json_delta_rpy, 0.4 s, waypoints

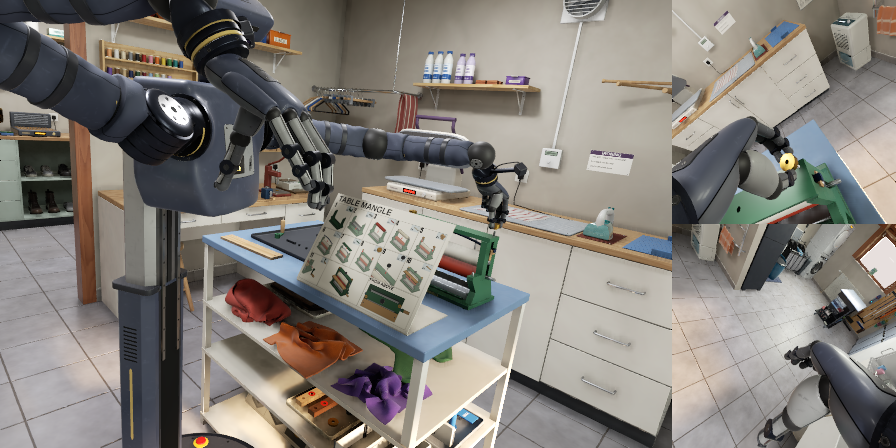R 392 -444 417, 0 0 -100, 100 0 0, 96, tips 15 -12 123, 21 106 124, 4 106 125, -13 107 122, -28 104 102. L 723 400 248, 6 0 -100, -49 -87 -3, 16, tips 15 -32 124, 24 -64 125, 6 -62 125, -10 -43 56, -22 -42 50. Base. Camera 579 -873 499, -24 94 -24, 96 27 10

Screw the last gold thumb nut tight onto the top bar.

{"right": {"position": {"x": 0.0, "y": -0.8, "z": -0.6}, "thumb": {"thumb_x": 0.0, "thumb_y": 0.1, "thumb_z": 0.0}}, "left": {"position": {"x": 0.8, "y": 0.2, "z": -2.8}, "grip": 0.02, "thumb": {"thumb_x": 1.4, "thumb_y": -18.1, "thumb_z": -6.0}, "index": {"index_x": -1.6, "index_y": 10.7, "index_z": -3.2}, "middle": {"middle_x": 0.4, "middle_y": 7.9, "middle_z": -3.6}, "ring": {"ring_x": -0.2, "ring_y": 0.6, "ring_z": -0.1}, "little": {"little_x": 0.4, "little_y": 0.0, "little_z": -0.1}}}
